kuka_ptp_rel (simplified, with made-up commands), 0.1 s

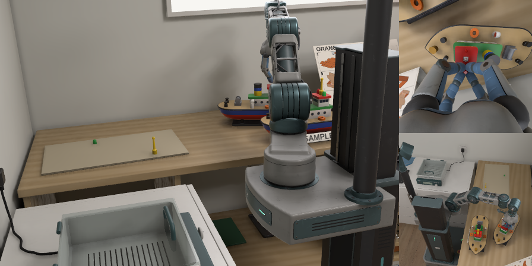R joints 114 -6 40 47 0 93 -44, -156 -607 177, 0 0 -100, 43 -90 0, 8, tips 0 -13 157, 13 0 157, 0 14 157, -14 0 157. Torso joints 576. Base. Camera 548 1013 557, -22 -92 -32, -97 25 -4

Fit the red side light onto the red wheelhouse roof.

PTP_REL {A1 0.02, A2 -0.07, A3 -0.08, A4 0.54, A5 0.08, A6 -0.45, A7 -0.03}
GRIP(0.0)
